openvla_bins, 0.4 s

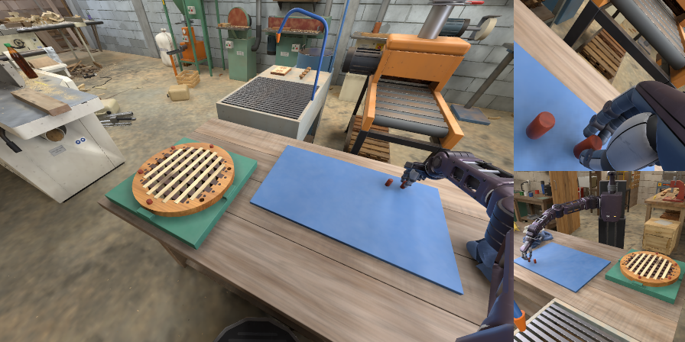R 547 41 663, 0 71 70, 45 -62 64, 11, tips 12 26 105, 21 49 106, 5 51 105, -8 33 55, -18 33 50. Base. Camera 537, 0 -71 -70

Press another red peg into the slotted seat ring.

128 126 126 128 128 128 0 129 134 126 127 124 128 128 127 128 128 129 127 128 128 127 128 128 128
